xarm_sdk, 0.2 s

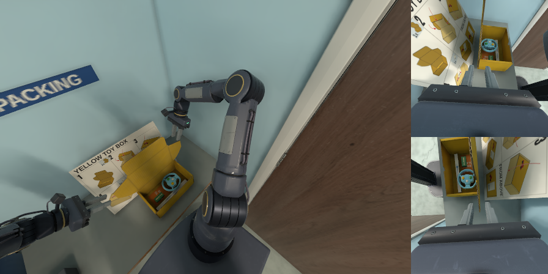R 456 -362 254, 1 39 -92, 100 -3 0, 27. L 464 36 204, -2 -80 -60, -100 2 1, 26. Base. Camera 23 -62 827, 41 -51 -75, -78 -62 0
right.set_servo_cartesian([455.8, -361.6, 253.6, -180.0, -23.2, 88.2])
right.set_gripper_position(205)
left.set_servo_cartesian([463.9, 36.4, 204.3, 179.4, -52.9, -91.0])
left.set_gripper_position(198)
base.move(0.0, 0.0, 0.0)

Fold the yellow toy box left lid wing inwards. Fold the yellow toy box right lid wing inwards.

right.set_servo_cartesian([455.2, -361.9, 253.9, -180.0, -23.2, 88.2])
left.set_servo_cartesian([467.2, 32.9, 205.0, 180.1, -53.2, -92.1])
base.move(0.1, 0.0, 0.0)
